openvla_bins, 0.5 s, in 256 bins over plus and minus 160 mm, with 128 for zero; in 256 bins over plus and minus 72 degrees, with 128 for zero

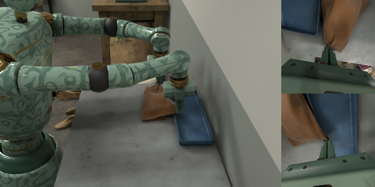R 150 64 1092, 8 84 54, 100 -6 -5, 2. L 85 -57 1283, 0 84 54, -100 0 0, 3. Base. Camera 704, 0 -84 -54

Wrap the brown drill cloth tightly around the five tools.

142 132 130 128 137 111 0 128 128 128 128 128 128 7 128 128 128
